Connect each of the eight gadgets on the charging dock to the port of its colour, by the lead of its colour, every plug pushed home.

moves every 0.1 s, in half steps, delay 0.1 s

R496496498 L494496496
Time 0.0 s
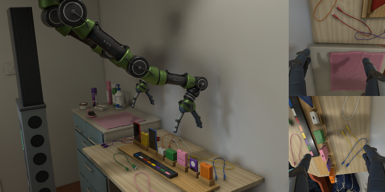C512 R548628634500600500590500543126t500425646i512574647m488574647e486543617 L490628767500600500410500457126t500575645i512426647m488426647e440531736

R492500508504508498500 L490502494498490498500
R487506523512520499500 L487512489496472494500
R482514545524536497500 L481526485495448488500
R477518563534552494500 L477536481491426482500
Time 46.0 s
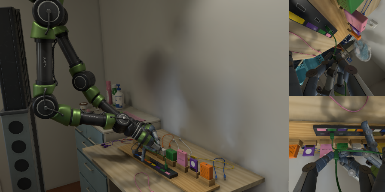C512 R506645604550573547433498574054t500487647i512604628m488513644e391572565 L508645611543551426576435498045t500506654i512397629m488490646e413566668

Rt500513492
hold
Rt500511492
Rt500510494m500479490
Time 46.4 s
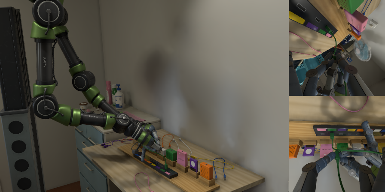C512 R506645604550573547433498574052t500489644i512604628m488514644e391572565 L508645611543551425576435498046t500506654i512397629m488491646e413566668

Rt500508496
Rt500498497m500508503
Rt500492497
Rt500488497
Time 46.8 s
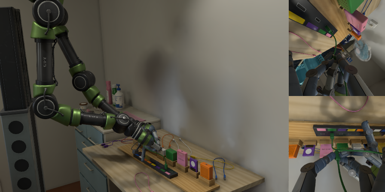C512 R506645604550573547433498574055t500488642i512604628m488516645e391572565 L507646611543551425576435498045t500506654i512397629m488491646e412566668

Rt500488501
Rt500496504
Rt500501504
Rt500503503m500502501 Lt500485495
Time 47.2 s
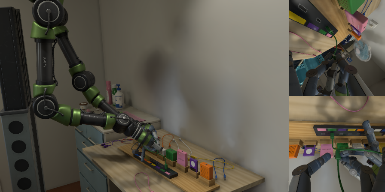C512 R506645604550573547433498574067t500477643i512604628m488519646e391572565 L507646611543551425576435498045t500505654i512397629m488491646e412566668

hold
Lt500484495
hold
hold
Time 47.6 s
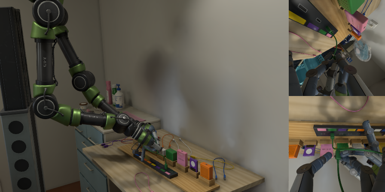C512 R506645604550573547433498574065t500479645i512604628m488519646e391572565 L507646611543551425576435498045t500505654i512397629m488491646e412566668

R493490495 Lt500484495
R484482489 Lt500482494
R477476484 Lt500481493
R472474480 Lt500481493m500522488
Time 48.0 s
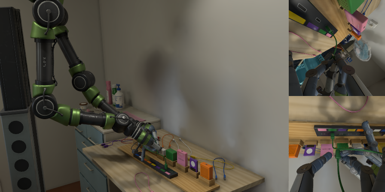C512 R505644603550573547433499574066t500479645i512604628m488521647e389572565 L507645611542551425576435498043t500503653i512397629m488490646e412566668

R472474480 Lt500481493m500523488
R473476482 Lt500480492
R482482489
R489490494
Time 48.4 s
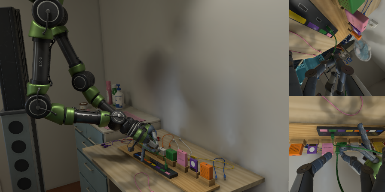C512 R500640600550573547433498574066t500479645i512604628m488521647e382570563 L507646611542551425576435498041t500500653i512397629m488487647e412566668

hold
hold
hold
R491490483506508501500 L485500509500506498500
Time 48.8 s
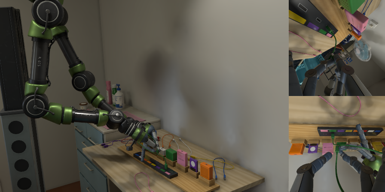C512 R500639599550573547433498574066t500479645i512604628m488521647e382570563 L507646611542551425576435498041t500500653i512397629m488487647e412566668

R486480466513516504500 L471502519501514496500
R487468447517526507500 L445504532507530493500
R496462442519530507500 L423506536513544494500
R505462446514524508500 L409518536526554498500
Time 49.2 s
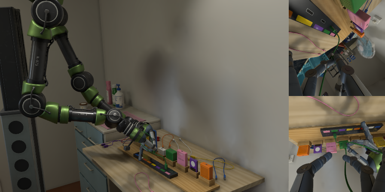C512 R499635592554570547443490581066t500479645i512604628m488521647e377569564 L500646615533553422572433485041t500500653i512397629m488487647e408568672

R511468456505514507500 L409530534539556503500
R516472465495502509500 L421542536556552506500
R519478470488494510500 L436550538570546506500
R520484474484486511500 L456550538583540500500
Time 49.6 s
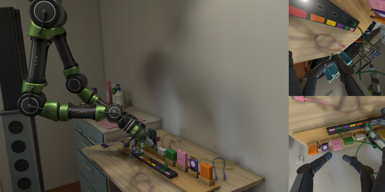C512 R501630586553572545448486584066t500479645i512604628m488521647e377569567 L486652620511571430565442451041t500500653i512397629m488487647e402570675

R521492478482482513500 L472546535590534490500
R521498480486482513500 L482534525592532480500
R522504484494484513500 L484524511593534472500
R522510488504490511500 L475516494588542470500
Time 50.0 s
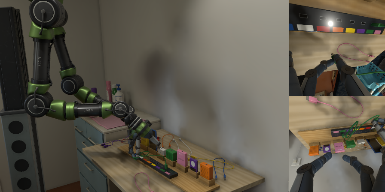C512 R504629582543580543441490580066t500479645i512604628m488521647e383571569 L481660626506596473548474417041t500500652i512397629m488487647e395571674

R525512494512496508500 L459512485585546475500
R524514498517506503500 L444514492577542489500
R518516501518510497500 L440514502567532500500
R513512502513512494500 L453518512550516506500
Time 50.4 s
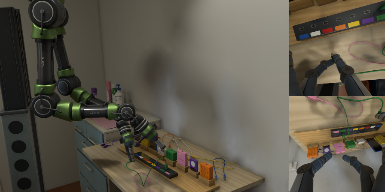C512 R509632581539578549440482578066t500479645i512604628m488521647e390572570 L474663625517597518524514404041t500500652i512397629m488487647e391572671

R505508503509508492500 L470520515532506507500
R501502504 L486516511
hold
L496502503
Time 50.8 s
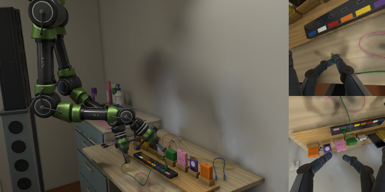C512 R510633581544574551443479579066t500479645i512604628m488521647e391572570 L469666628515592535519533407041t500500652i512397629m488487647e393571668

hold
hold
hold
L498514500
L500526500
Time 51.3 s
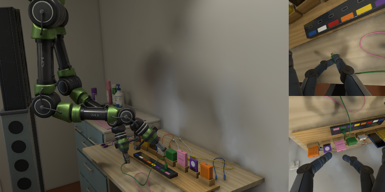C512 R510633581544574551443479579066t500479645i512604628m488521647e391572570 L469667628514592535519533407041t500500652i512397629m488487647e393571667

L500536500
L500534500
L498532502
L498526502500500500500
